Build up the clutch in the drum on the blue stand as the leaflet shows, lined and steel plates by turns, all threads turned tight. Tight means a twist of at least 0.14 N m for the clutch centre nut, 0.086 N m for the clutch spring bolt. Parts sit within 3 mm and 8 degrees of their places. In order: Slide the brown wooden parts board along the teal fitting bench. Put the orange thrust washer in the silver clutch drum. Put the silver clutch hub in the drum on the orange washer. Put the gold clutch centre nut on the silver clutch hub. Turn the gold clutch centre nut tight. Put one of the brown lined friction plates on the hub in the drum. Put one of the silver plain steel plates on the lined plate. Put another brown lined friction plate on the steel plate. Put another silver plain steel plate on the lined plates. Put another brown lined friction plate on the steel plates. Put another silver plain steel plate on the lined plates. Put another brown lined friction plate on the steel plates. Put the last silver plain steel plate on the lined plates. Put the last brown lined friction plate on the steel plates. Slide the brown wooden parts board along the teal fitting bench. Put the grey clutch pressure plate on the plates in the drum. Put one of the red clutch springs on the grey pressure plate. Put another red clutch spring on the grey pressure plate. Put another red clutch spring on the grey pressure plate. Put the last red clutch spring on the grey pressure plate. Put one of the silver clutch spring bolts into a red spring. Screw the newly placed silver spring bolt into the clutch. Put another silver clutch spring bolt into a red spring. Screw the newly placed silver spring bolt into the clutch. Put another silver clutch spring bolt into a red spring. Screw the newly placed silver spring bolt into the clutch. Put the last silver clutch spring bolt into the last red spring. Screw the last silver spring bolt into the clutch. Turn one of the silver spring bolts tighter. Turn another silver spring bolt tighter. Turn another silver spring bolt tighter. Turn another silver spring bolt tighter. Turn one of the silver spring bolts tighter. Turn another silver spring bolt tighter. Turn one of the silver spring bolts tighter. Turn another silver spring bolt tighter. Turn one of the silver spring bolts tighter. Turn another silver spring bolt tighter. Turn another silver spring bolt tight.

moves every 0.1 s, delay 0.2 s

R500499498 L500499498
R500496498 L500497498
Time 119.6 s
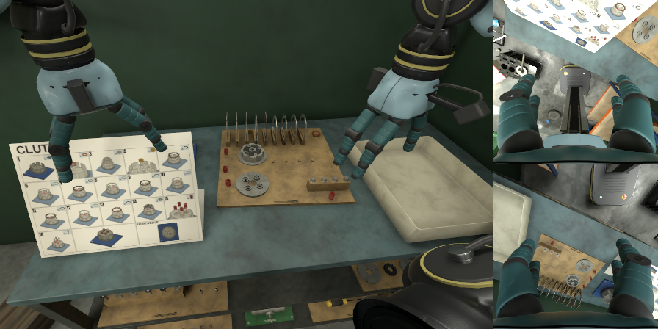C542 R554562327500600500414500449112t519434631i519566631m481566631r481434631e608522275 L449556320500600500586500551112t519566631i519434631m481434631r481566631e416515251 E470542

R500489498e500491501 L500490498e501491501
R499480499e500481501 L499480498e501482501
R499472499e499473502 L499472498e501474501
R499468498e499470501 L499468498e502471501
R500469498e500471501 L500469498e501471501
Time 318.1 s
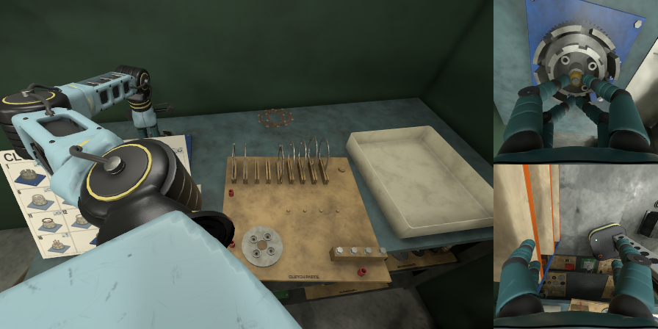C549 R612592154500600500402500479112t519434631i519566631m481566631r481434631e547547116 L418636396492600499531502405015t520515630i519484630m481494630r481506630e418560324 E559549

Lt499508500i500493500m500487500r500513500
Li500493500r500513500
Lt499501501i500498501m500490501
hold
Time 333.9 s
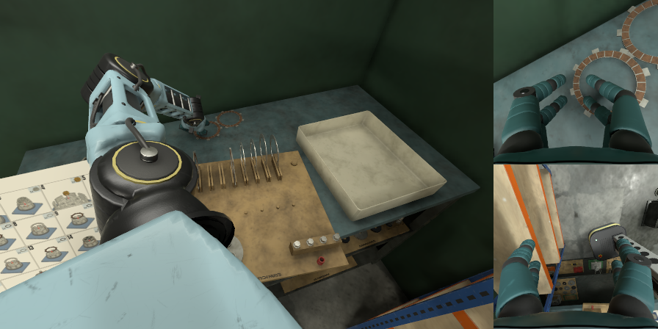C549 R612592154500600500402500479112t519434631i519566631m481566631r481434631e547547117 L445653429482580557597526495027t519522631i519478631m481479631r481520631e438556344 E559549

L477501472492500498500r500504501
L477501472492500498500r500504501
L477501472492500498500
L477500472492500498500
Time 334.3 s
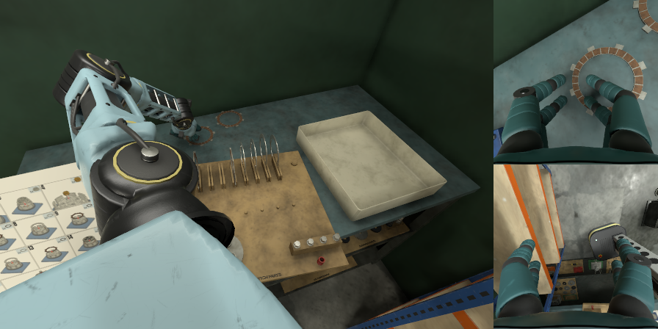C549 R612592154500600500402500479112t519434631i519566631m481566631r481434631e547547117 L439653420484585550597523493027t519522631i519478631m481479631r481522631e432553339 E559549

L478500472492500498500
L478499472492500497500
L479499472493500497500
L480499473493500498500r500499500
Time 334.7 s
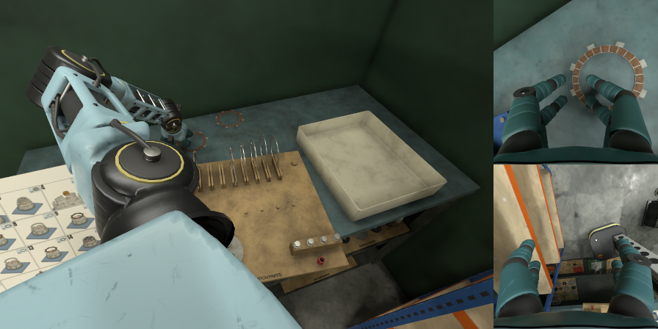C549 R612592154500600500402500479112t519434631i519566631m481566631r481434631e547547116 L432653412486589543598520491027t519522631i519478631m481479631r481524632e427550335 E559549

L481498475494500498500r500498499
L484498478494500498500r500497499
L486499482495500498500
L491500488
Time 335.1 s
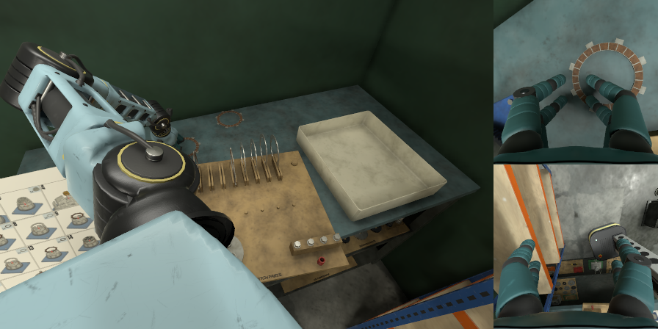C549 R612592154500600500402500479112t519434631i519566631m481566631r481434631e547547116 L426653403488592537598517490027t519522631i519478631m481479631r481523631e423547331 E559549

hold
L498500497499500500500
hold
hold
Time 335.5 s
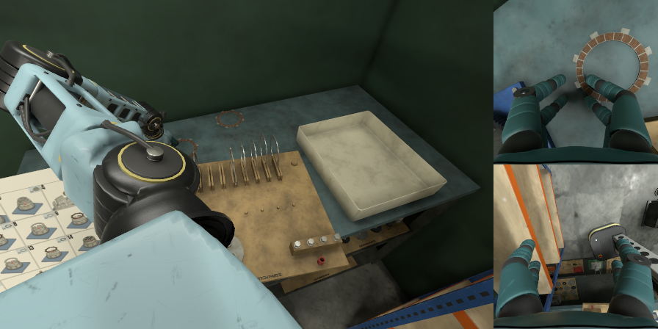C549 R612592154500600500402500479112t519434631i519566631m481566631r481434631e547547116 L424653400490594533598515489027t519522631i519478631m481479631r481522631e422546329 E559549

hold
L502490502
L507480507501500500500
L518473517504500501500
L530473528507500502500
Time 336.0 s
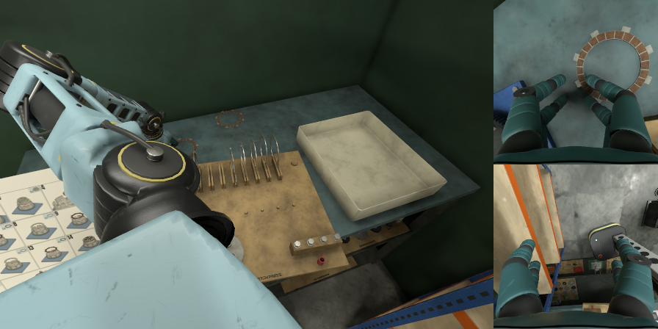C549 R612592154500600500402500479112t519434631i519566631m481566631r481434631e547547116 L424652400490594533598515489027t519522631i519478631m481479631r481522631e421545329 E559549

L542477538510500503500
L549483545512500504500e518511521
L552489548513500504500e523517525
L554493550513500504500
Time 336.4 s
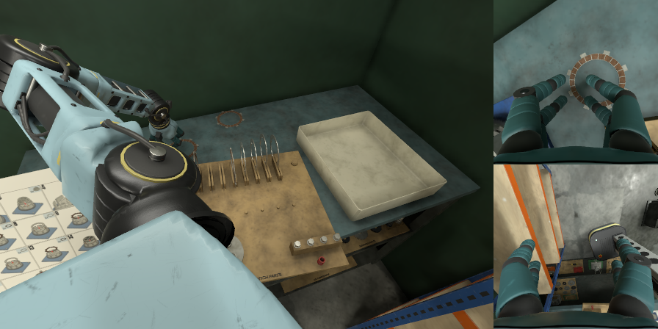C549 R612592154500600500402500479112t519434631i519566631m481566631r481434631e547547117 L433644409488591539598518490027t519522631i519478631m481479631r481522631e424545332 E559549

L554497550514500504500
L555499550514500504500
L555501549514500504500
L555503549514500504500
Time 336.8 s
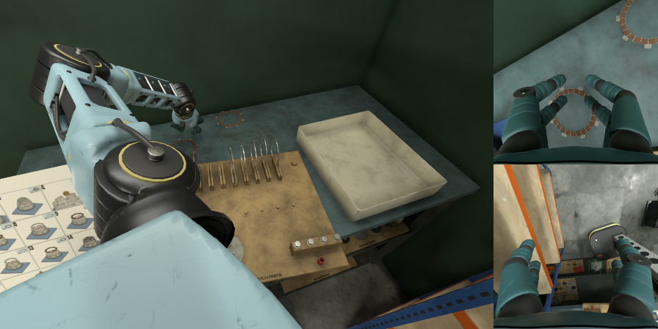C549 R612592154500600500402500479112t519434631i519566631m481566631r481434631e547547116 L449642424484585551597523493027t519522631i519478631m481479631r481522631e434551341 E559549

L553505547514501504500
L550507545513501504500
L542507537511501503500
L532506528509500503500
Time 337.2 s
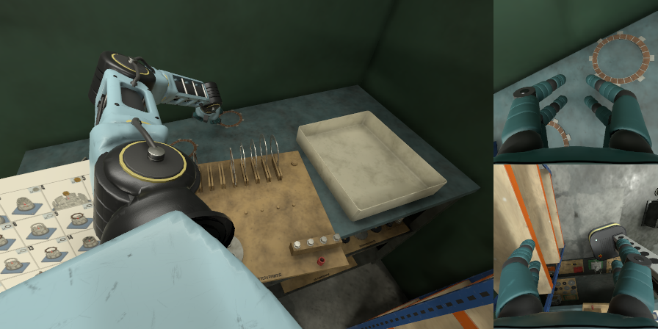C549 R612592154500600500402500479112t519434631i519566631m481566631r481434631e547547116 L465643440480576562596528496027t519522631i519478631m481479631r481522631e450560349 E559549

L520503516
L510501508504500501500
hold
hold
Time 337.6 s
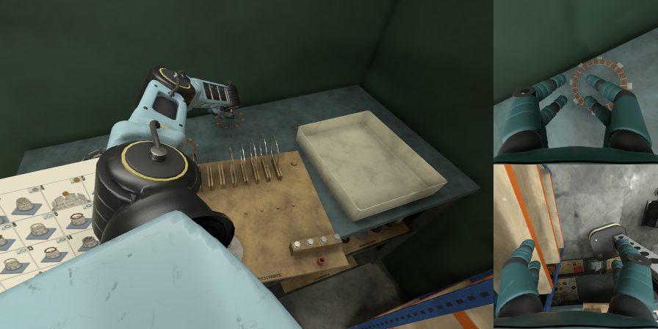C549 R612592154500600500402500479112t519434631i519566631m481566631r481434631e546547116 L474645448478570568595531499027t519522631i519478631m481479631r481522631e461566351 E559549

hold
hold
hold
L499502499
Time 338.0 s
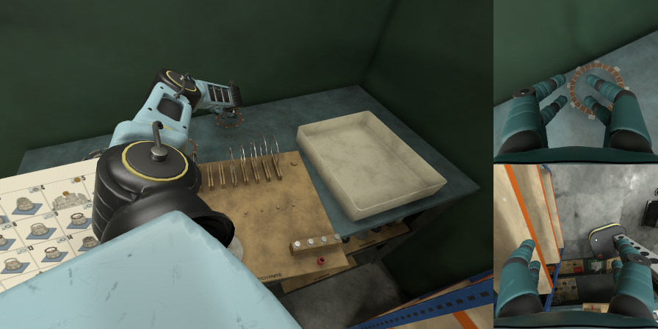C549 R612592154500600500402500479112t519434631i519566631m481566631r481434631e546547116 L475645449478569569595531499027t519522631i519478631m481479631r481522631e462567351 E559549

L499504499
L499506499
L499507499
L499507499
L499507500
